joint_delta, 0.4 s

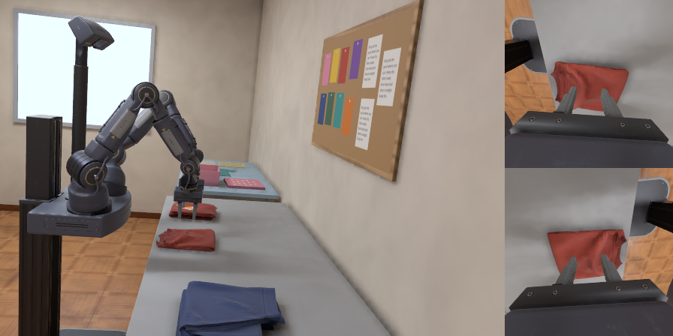R joints -42 45 -34 110 25 36 -96, 423 -59 142, 0 19 -98, -100 0 0, 46. L joints 3 38 15 111 -31 38 -56, 427 111 141, 0 -19 -98, 100 0 0, 46. Torso joints 584. Base. Camera 483 -1740 642, 11 98 -16, 99 -10 10

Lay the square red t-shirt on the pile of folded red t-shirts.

R556584500336501613506497 L508591513337525603450497 B500500500
